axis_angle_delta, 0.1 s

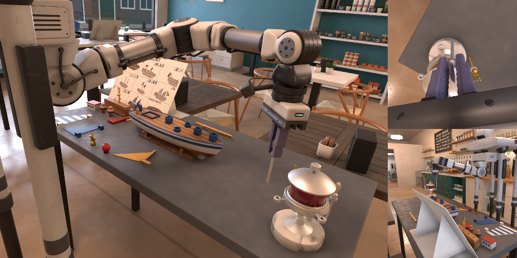R 479 -465 223, 0 1 -100, 67 74 1, 12. Base. Camera -87 -639 502, 75 53 -40, 60 -79 8

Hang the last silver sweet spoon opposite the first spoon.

position: -0.5 -2.6 -0.1; rotation: -0.12 -0.07 -0.99 3.5; gripper: 0.0
